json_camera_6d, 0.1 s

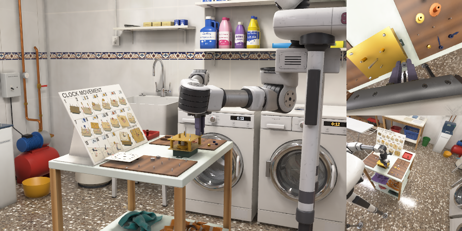R 110 68 1627, 0 99 16, 61 -13 78, 15. Base. Camera 403, 0 -99 -16
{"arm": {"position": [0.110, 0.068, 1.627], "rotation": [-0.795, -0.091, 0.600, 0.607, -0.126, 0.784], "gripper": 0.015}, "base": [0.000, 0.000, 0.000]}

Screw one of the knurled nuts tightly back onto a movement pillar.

{"arm": {"position": [0.110, 0.068, 1.627], "rotation": [-0.794, -0.092, 0.601, 0.608, -0.126, 0.784], "gripper": 0.025}, "base": [0.000, 0.000, 0.000]}
